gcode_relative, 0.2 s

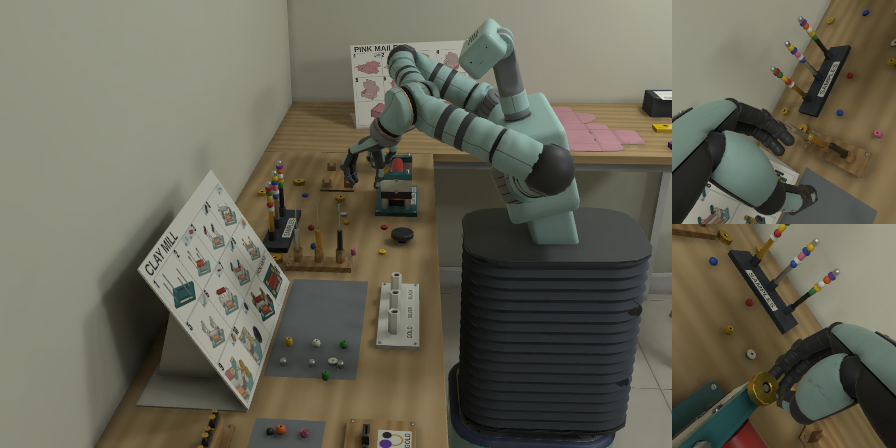R 431 1 124, 2 0 -100, 97 25 2, 0, tips 6 39 99, 20 52 105, 5 49 104. L 452 359 228, 0 0 -100, -91 43 0, 40, tips 12 -13 104, 20 -66 105, 5 -66 105. Base. Camera 357 1729 783, 10 -90 -43, -99 -10 -2

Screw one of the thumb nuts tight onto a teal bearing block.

T1 G91 G1 X0.0 Y0.0 Z0.0 A0.0 B0.0 C0.0 S0.5
T2 G91 G1 X-0.1 Y-0.1 Z-0.3 A0.0 B0.0 C0.0 S39.9
